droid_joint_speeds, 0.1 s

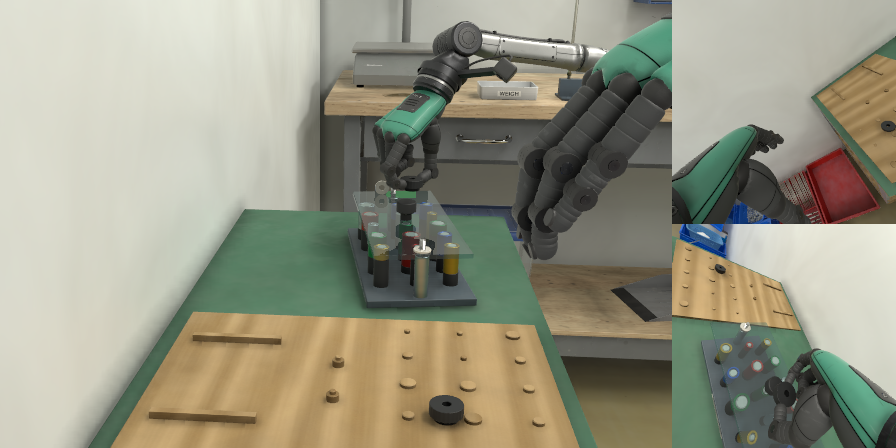R joints 132 86 -111 103 111 -64 -30, 510 -366 931, 1 0 -100, 73 68 0, 16, tips 17 25 107, 17 67 108, 6 45 63, -10 43 55, -22 42 51. L joints 107 79 -51 122 88 -99 41, 440 295 1094, 0 1 -100, -100 1 0, 96, tips 15 12 123, 21 -106 124, 4 -106 125, -13 -107 122, -28 -104 102. Torso joints 162. Base. Camera 603 702 1227, 1 -95 -31, -100 -1 1

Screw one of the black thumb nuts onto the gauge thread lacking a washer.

[-0.14, -0.05, 0.11, -0.70, 0.22, -0.21, -0.61, 0.99, 0.000, 0.000, 0.000, 0.000, 0.000, 0.000, 0.000, 0.000, 0.000, 0.000, 0.000, 0.000, 0.000, 0.000, 0.000, 0.00, 0.00, 0.00, 0.00, 0.00, 0.00, 0.00, 0.00, 0.000, 0.000, 0.000, 0.000, 0.000, 0.000, 0.000, 0.000, 0.000, 0.000, 0.000, 0.000, 0.000, 0.000, 0.000, 0.000, 0.000, 0.000, 0.00]
